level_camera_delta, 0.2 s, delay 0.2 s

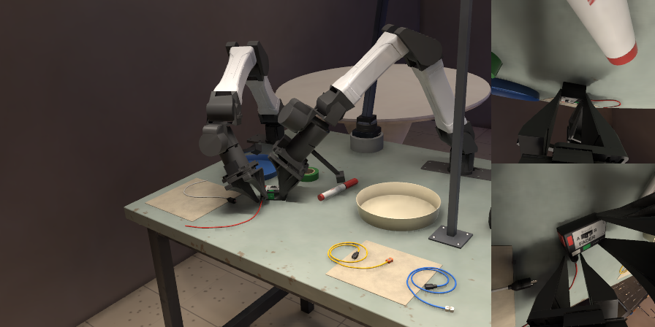R -15 594 1223, 38 86 -33, 87 -45 -18, 24. L 49 589 1243, -66 74 14, -22 -1 -98, 39. Camera 613, -3 38 93, 100 9 0

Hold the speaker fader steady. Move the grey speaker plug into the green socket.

R502500500500500500492 L500500500500500500490
